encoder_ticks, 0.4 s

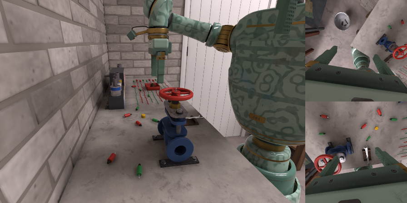R joints 123 42 -103 105 -108 106 -133, 488 -191 223, 1 0 -100, -34 -94 -1, 110. L joints 133 39 -99 86 162 -131 95, 513 231 356, 0 0 -100, 0 -100 0, 110. Torso joints 269. Base. Camera 771 288 334, -45 -82 -35, -88 48 0
3442,2525,873,3241,824,3249,539,110,3563,2496,924,3024,3892,559,3130,110,269,0,0,2048

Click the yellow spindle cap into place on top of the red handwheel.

3422,2678,811,3279,776,3210,442,110,3563,2496,924,3024,3892,559,3130,110,269,0,0,2048
